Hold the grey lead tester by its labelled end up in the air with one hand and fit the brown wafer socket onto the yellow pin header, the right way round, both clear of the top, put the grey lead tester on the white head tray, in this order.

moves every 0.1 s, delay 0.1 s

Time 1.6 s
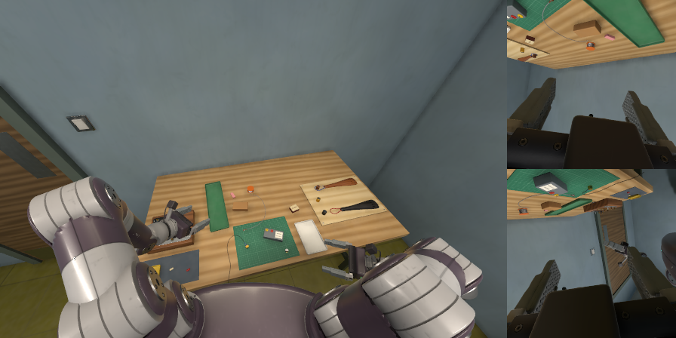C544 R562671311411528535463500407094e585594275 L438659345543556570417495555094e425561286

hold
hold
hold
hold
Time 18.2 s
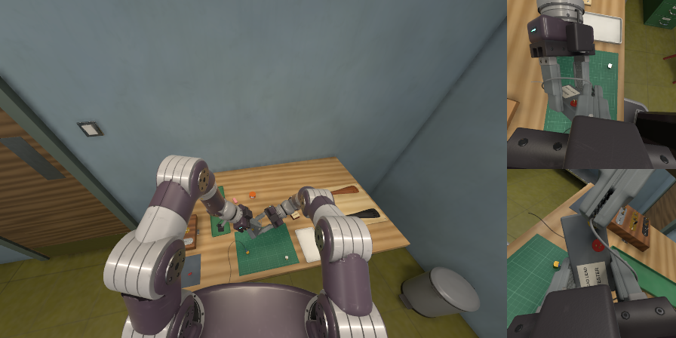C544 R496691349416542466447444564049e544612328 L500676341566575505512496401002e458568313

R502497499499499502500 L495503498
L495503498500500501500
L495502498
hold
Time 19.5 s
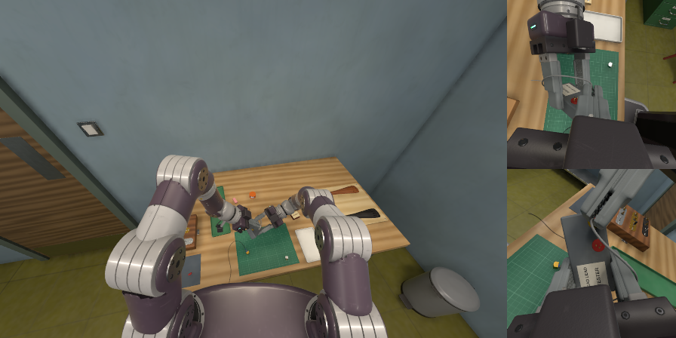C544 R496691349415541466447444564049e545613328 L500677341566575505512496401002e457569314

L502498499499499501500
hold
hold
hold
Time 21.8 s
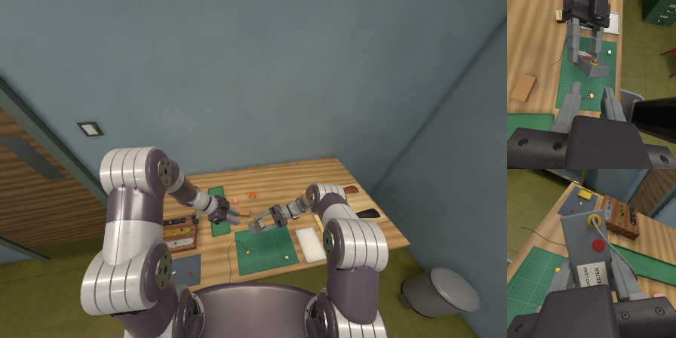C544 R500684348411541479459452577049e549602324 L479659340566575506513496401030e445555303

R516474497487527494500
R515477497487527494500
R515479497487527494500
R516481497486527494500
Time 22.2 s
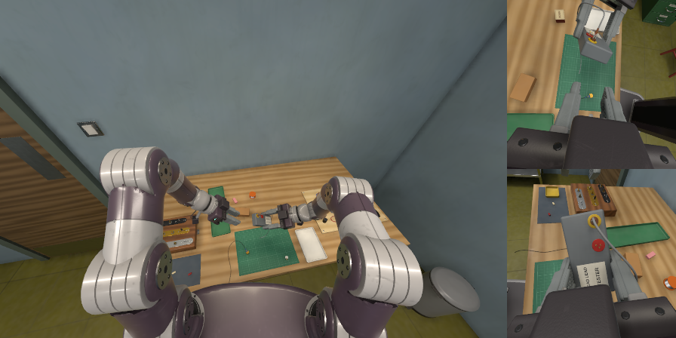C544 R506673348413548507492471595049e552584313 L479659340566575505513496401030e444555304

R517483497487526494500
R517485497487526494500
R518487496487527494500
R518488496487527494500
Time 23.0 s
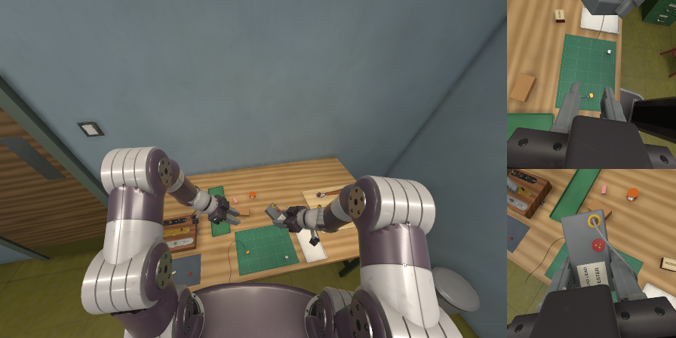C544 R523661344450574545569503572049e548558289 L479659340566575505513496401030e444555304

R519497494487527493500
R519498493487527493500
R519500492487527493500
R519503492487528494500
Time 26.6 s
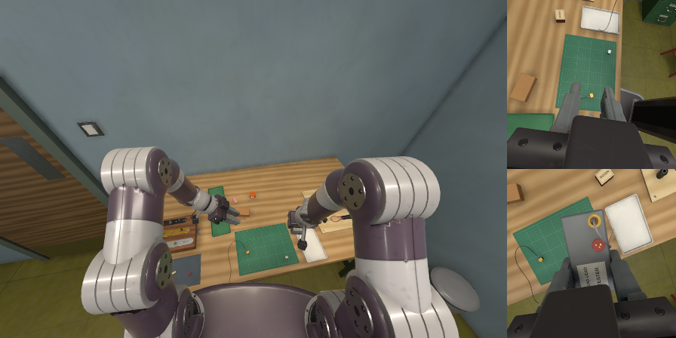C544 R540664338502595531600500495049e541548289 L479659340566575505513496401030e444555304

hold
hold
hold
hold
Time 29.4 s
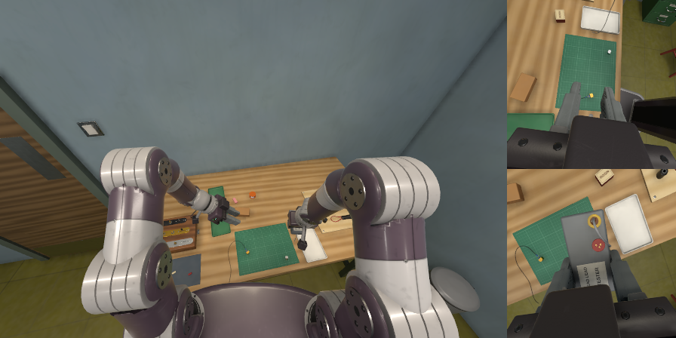C544 R540664338502595531600500495049e541548289 L479659340566575505513496401030e444555304

hold
R512499495
R526499491
R538499488
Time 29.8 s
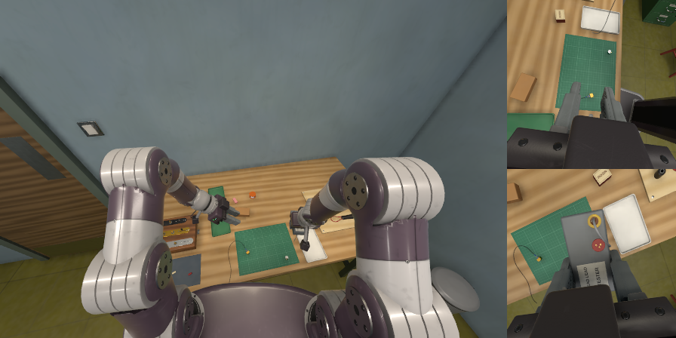C544 R543664337501595531600500495049e542548288 L479659340566575505513496401030e445555304

R546499486
R549500485
R550499485500501499500
R549499485
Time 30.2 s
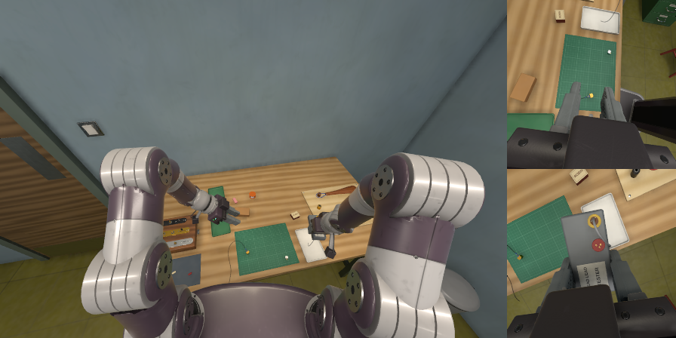C544 R562665331500595532600501496049e552546288 L479659341566575505513496401030e444555304

R549500485
R549505487
R547511489
R536522495
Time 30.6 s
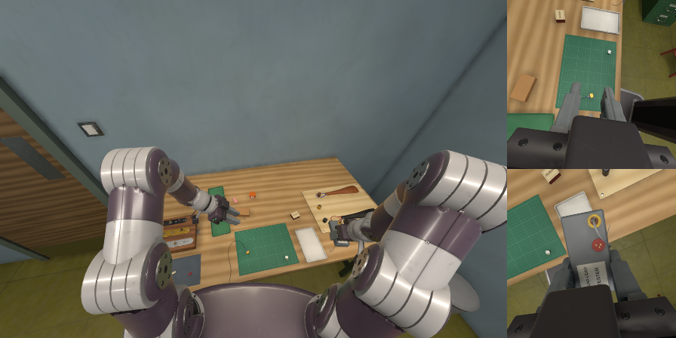C544 R583667326501595531600501495049e565547288 L479659341566575505513496401030e444555304

R521533503
R504538509e508537514
R489538513e496538512 Le500500500
R480537514
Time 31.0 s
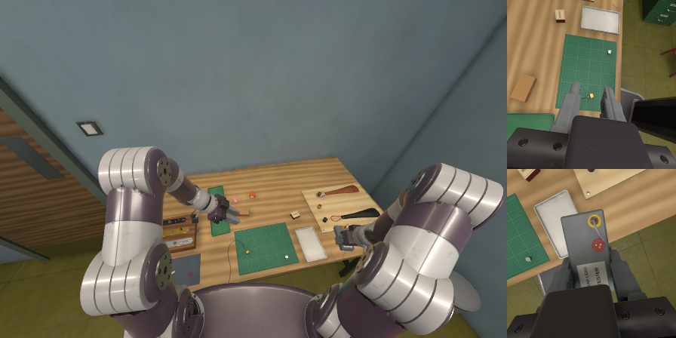C544 R590679328501595531600500495049e575556294 L479657340565576505513496401030e444553303

R477535515
R476536515
R477536515501500500500
R477535515
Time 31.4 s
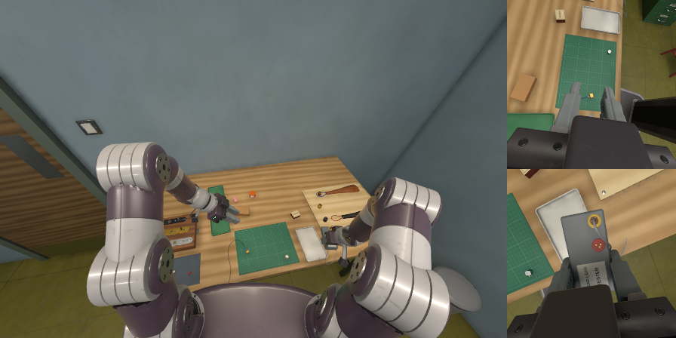C544 R582693334502595531600500495049e570572300 L479657340565575505513496401030e444553304

R477534514
R480530512
R484522509
R490512504
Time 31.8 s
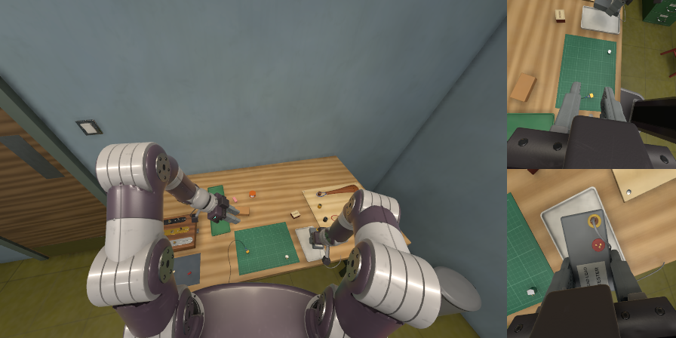C544 R573708341502595531600500494049e564587305 L479657340565575505513496401030e444553304

R496503501
hold
hold
hold
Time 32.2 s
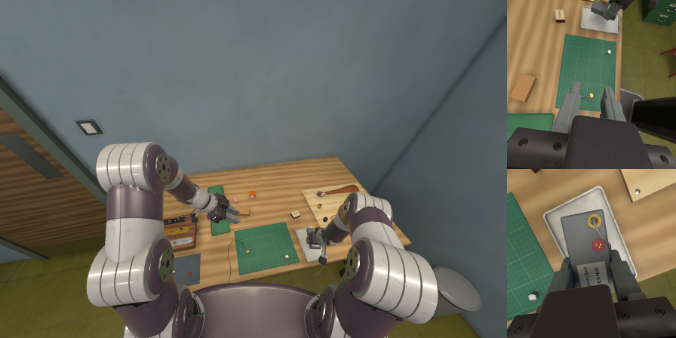C544 R571712342502595532600500495049e562591306 L479657340565575505513496401030e444553304

hold
hold
hold
hold
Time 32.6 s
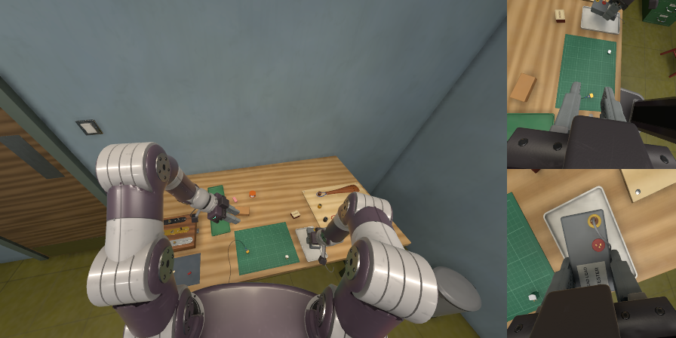C544 R571712342502595532600500495049e562591306 L479657340566575505513496401030e444553304

hold
hold
hold
hold
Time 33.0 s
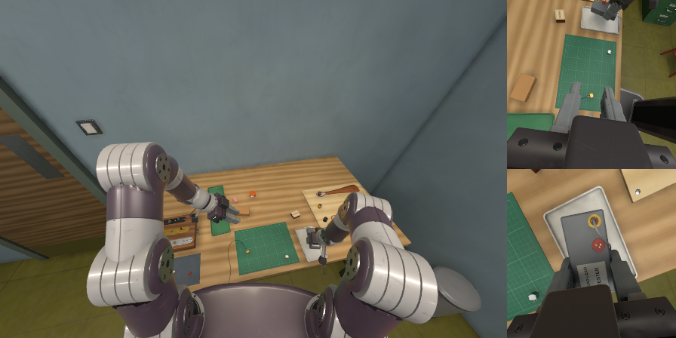C544 R571712342502595532600500495049e562591306 L479657340566575505513496401030e444553304

hold
hold
hold
hold
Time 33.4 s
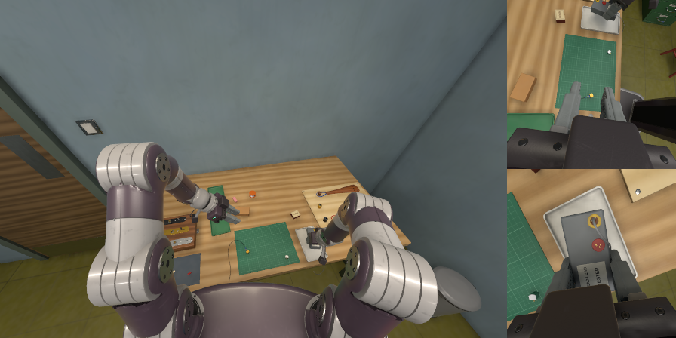C544 R571712342502595532600500495049e562591306 L479657340566575505513496401030e444553304

hold
hold
hold
hold
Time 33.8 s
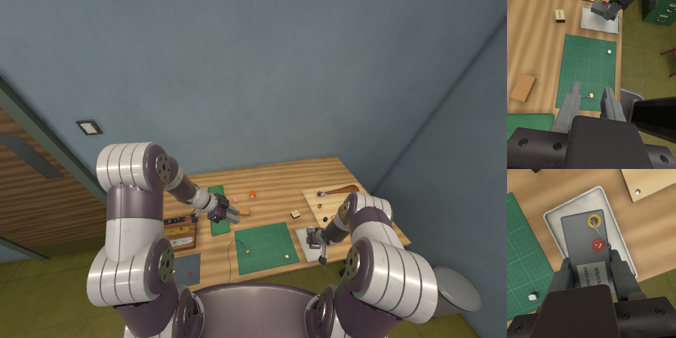C544 R571712342502595532600500495049e562591306 L479657340566575505513496401030e444553304

hold
hold
hold
hold
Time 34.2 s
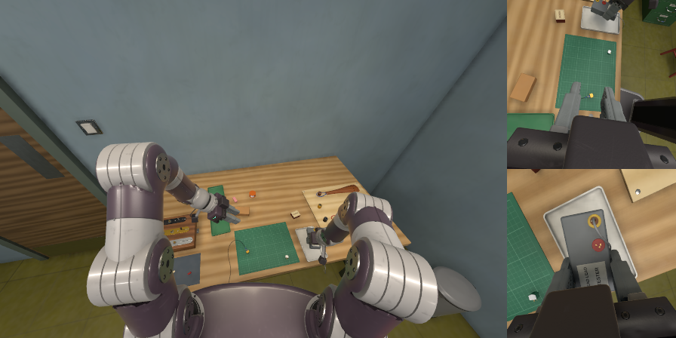C544 R571712342502595532600500495049e562591306 L479657340566575505513496401030e444553304

hold
hold
hold
hold
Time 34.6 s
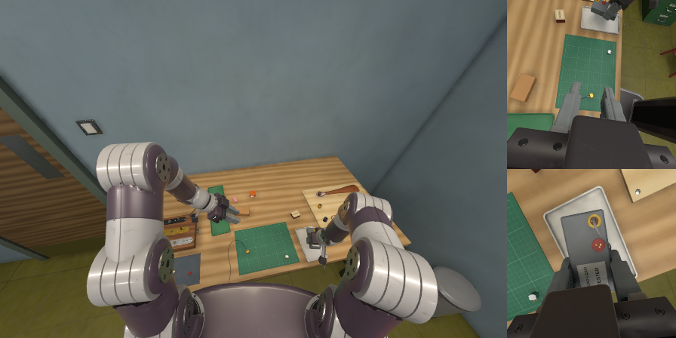C544 R571712342502595532600500495049e562591306 L479657340566575505513496401030e444553304

hold
hold
hold
hold
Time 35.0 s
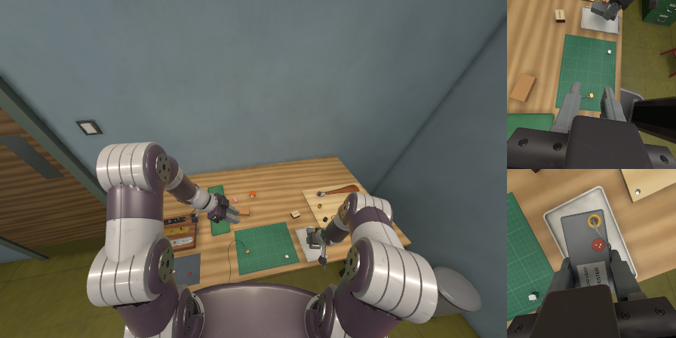C544 R571712342502595532600500495049e562591306 L479657340566575505513496401030e444553304

hold
hold
hold
hold
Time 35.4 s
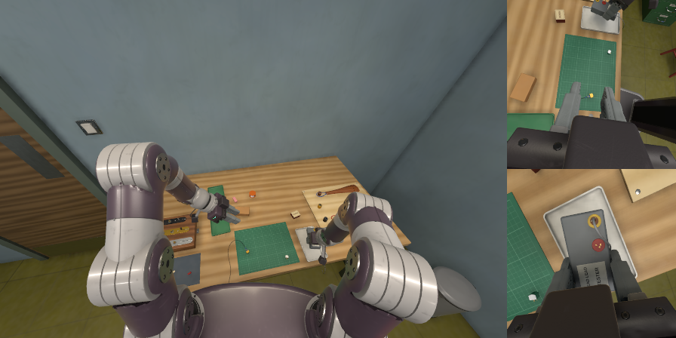C544 R571712342502595532600500495049e562591306 L479657340566575505513496401030e444553304

hold
hold
hold
hold
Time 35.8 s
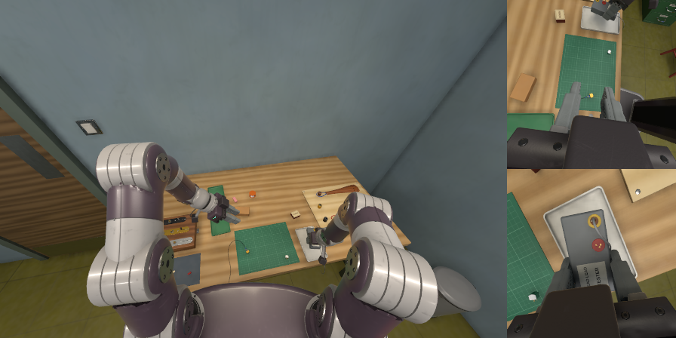C544 R571712342502595532600500495049e562591306 L479657340566575505513496401030e444553304

hold
R499505501 Le501503495
R499511503
R498516504
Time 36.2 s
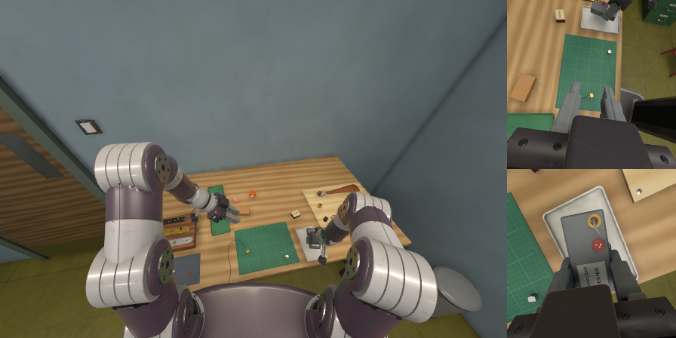C544 R570712343502595531600500495049e562590306 L479655340565575505513496401030e444551303

R498518505
R498518503
R499514501
R500509499
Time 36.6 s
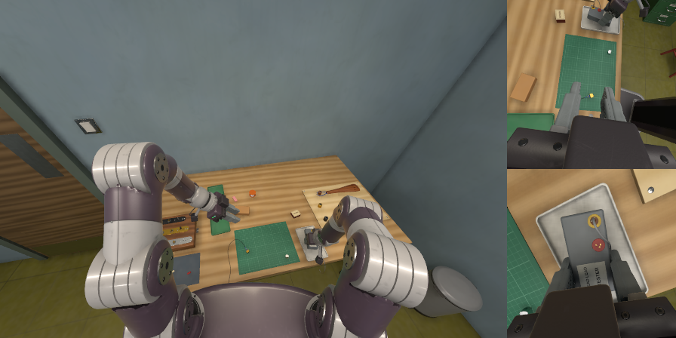C544 R570719345502595531600500495049e562598308 L479655340565575505513496401030e444552302

R500506499
R500504499
R500502499
R499501498
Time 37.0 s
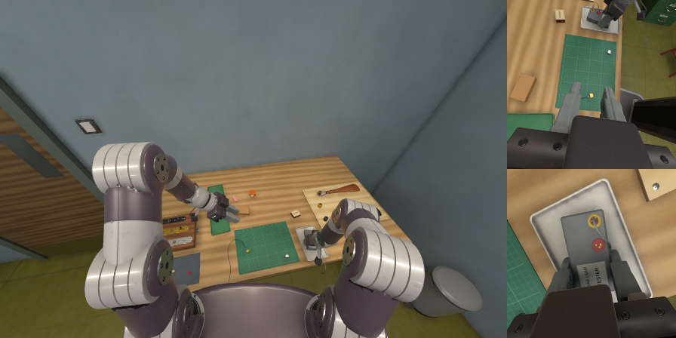C544 R570723345502595532600500495049e562602309 L479655340566575505513496401030e444552302

hold
hold
hold
hold
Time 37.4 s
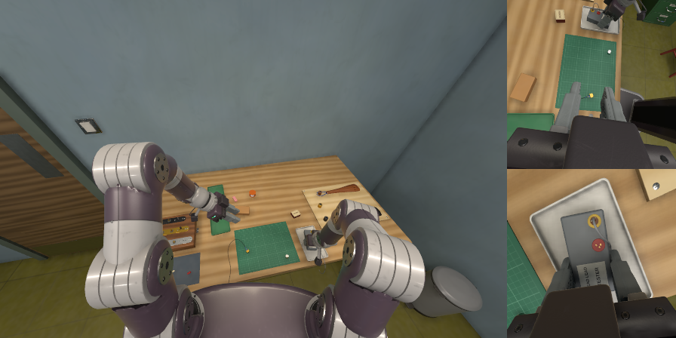C544 R570723345502595532600500495049e562602308 L479655340566575505513496401030e444552302

R499501499500500500513
hold
hold
hold
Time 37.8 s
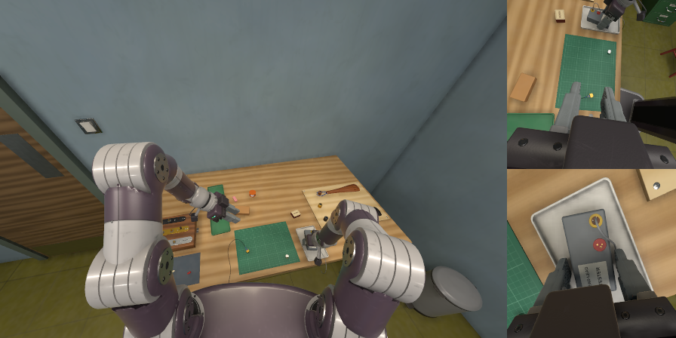C544 R570723345502595532600499495062e562602308 L479655340566575505513496401030e444552303

hold
hold
R500499499
R500493497
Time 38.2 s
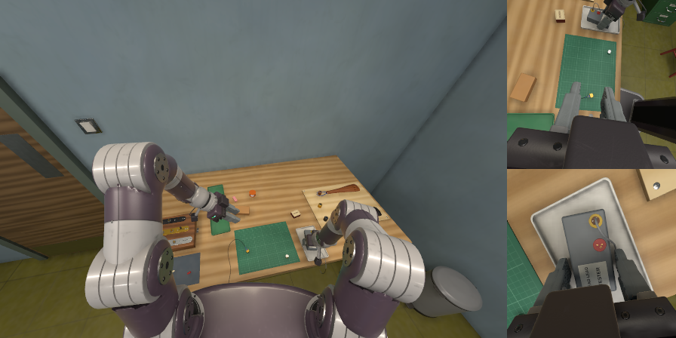C544 R570723345502595532600499495062e562602308 L479655340566575505513496401030e444552303

R499486495
R499479494
R499475492
R497472490
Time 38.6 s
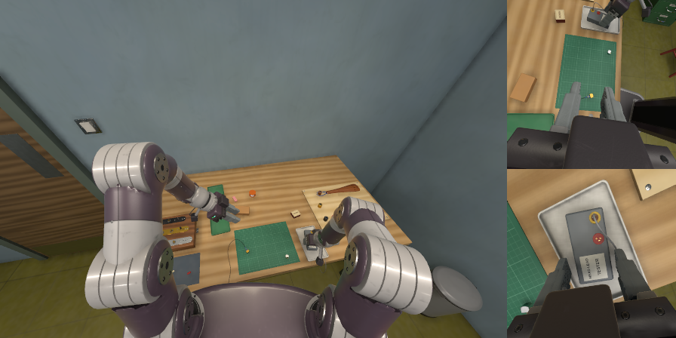C544 R570716343502595532600499495062e561597306 L479655340566575505513496401030e444552302

R494471487
R487469480
R481468474
R480472475
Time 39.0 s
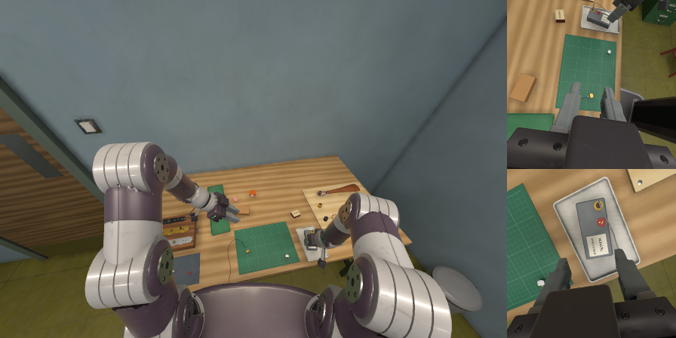C544 R567705337502595532600499495062e558584300 L479655340566575505513496401030e444552302

R483479479
R490489487
hold
hold
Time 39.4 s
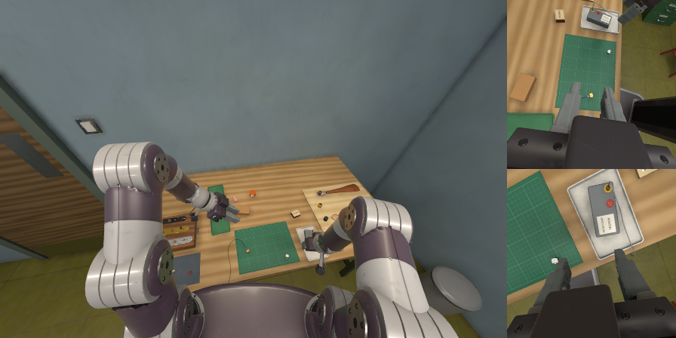C544 R561696329502595532600499495062e553575291 L479655341566575505513496401030e445552303

hold
hold
hold
hold
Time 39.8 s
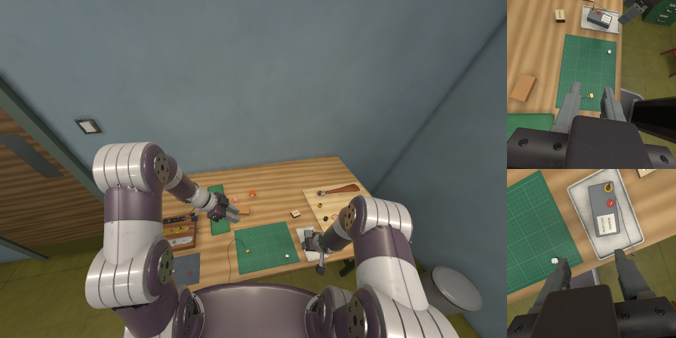C544 R560696329502595532600500495062e553575292 L479655341566575505513496401030e444552303

hold
hold
hold
hold
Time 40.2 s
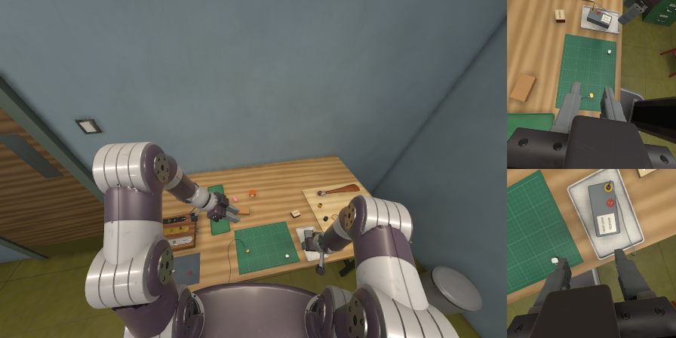C544 R560696329502595532600500495062e553575292 L479655341566575505513496401030e444552303

hold
hold
hold
hold
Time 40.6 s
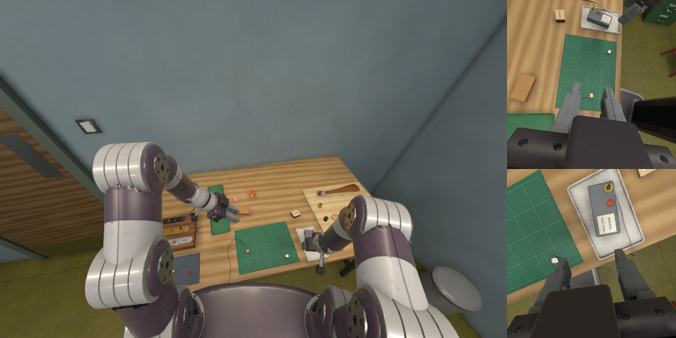C544 R560696329502595532600500495062e553575292 L479655341566575505513496401030e444552303

done
